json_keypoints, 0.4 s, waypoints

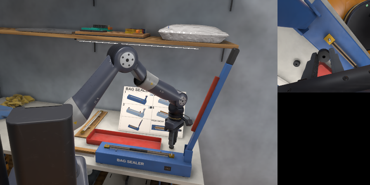R 141 -524 142, -1 1 -100, -58 82 1, 26. Base. Camera -655 -75 685, 90 -30 -32, -30 -95 5
{"arm": {"points": [141.7, -524.8, 262.3, 154.0, -542.9, 142.1, 127.3, -505.2, 142.6]}, "base": [0.0, 0.0, 0.000]}

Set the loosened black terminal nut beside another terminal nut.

{"arm": {"points": [193.6, -545.5, 229.3, 192.5, -555.4, 109.3, 192.7, -535.4, 109.3]}, "base": [0.1, 0.0, 0.000]}
